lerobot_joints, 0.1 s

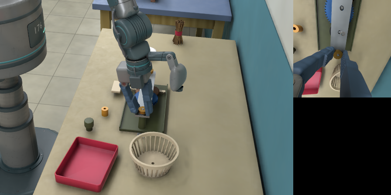R joints 31 57 91 12 21 57, 587 -317 81, 20 -3 -98, 97 -15 20, 23. Torso joints 256. Camera 656 -1173 771, -7 80 -60, 99 12 5
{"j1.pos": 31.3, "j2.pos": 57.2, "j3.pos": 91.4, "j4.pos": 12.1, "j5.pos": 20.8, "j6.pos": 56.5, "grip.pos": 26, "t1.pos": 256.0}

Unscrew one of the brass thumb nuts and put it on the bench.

{"j1.pos": 32.4, "j2.pos": 58.4, "j3.pos": 88.8, "j4.pos": 18.8, "j5.pos": 26.5, "j6.pos": 25.0, "grip.pos": 0, "t1.pos": 255.9}
